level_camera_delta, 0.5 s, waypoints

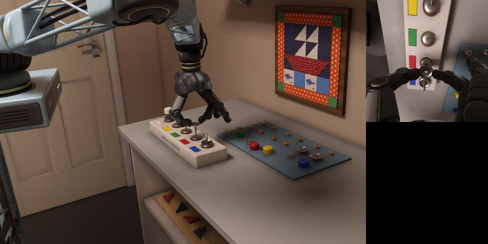R 4 443 1177, 0 100 0, 88 0 47, 26, tips 0 -28 158, 30 101 173, 0 21 160, -30 104 172. Base. Camera 541, -3 35 94, 100 8 0

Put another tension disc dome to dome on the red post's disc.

R499506500500500500486t500503499i500500500m500496498r500500500 B500500500
